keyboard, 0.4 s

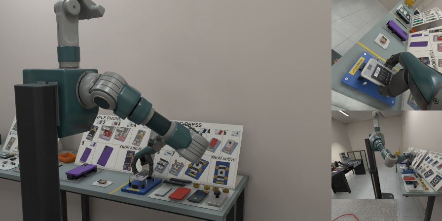R -105 501 1465, 0 100 -1, -90 0 43, 54, tips 15 12 124, 23 81 125, 6 81 125, -10 42 56, -22 42 51. Base. Camera 561, 0 14 99, 100 0 0

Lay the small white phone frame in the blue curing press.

> a1 f11 w1 x15
